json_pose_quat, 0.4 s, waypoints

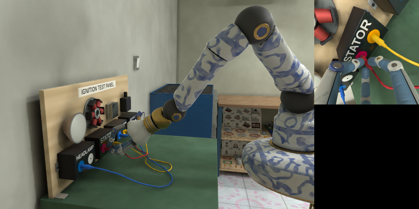R 665 153 80, 83 3 -55, -55 -1 -83, 11, tips 0 -14 145, 13 4 144, -12 4 144. Base. Camera 339 888 378, 22 -96 -18, -97 -23 0
{"arm": {"position": [0.665, 0.153, 0.080], "rotation": [0.342, -0.630, 0.616, -0.327], "gripper": 0.011, "thumb": [0.000, -0.014, 0.145], "index": [0.013, 0.004, 0.144], "middle": [-0.012, 0.004, 0.144]}, "base": [0.000, 0.000, 0.000]}

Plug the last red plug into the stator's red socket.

{"arm": {"position": [0.664, 0.150, 0.075], "rotation": [0.428, -0.566, 0.564, -0.421], "gripper": 0.012, "thumb": [0.000, -0.015, 0.145], "index": [0.013, 0.006, 0.145], "middle": [-0.012, 0.006, 0.144]}}
